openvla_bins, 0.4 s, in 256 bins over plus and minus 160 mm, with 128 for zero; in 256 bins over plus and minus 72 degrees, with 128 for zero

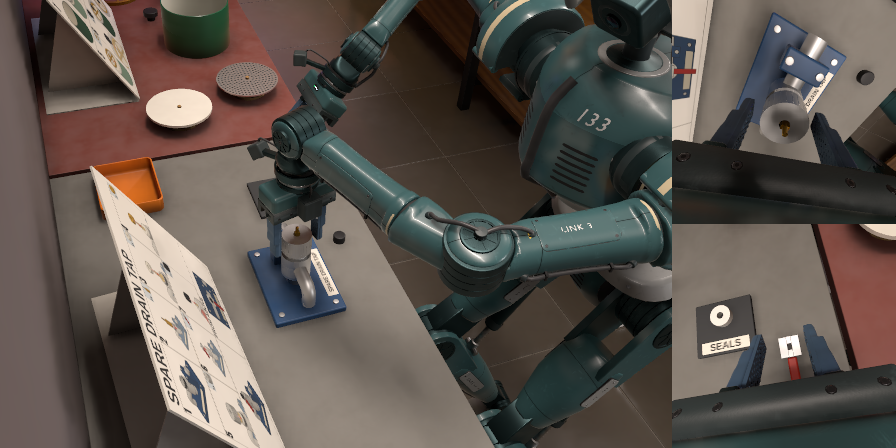R -90 -174 1446, -65 69 33, -35 -65 67, 44. L -63 24 1185, -5 73 68, 82 -35 44, 66. Base. Camera 1715, 6 -73 -68

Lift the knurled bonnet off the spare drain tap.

128 128 128 128 128 128 102 128 128 128 124 189 185 152 128 128 128
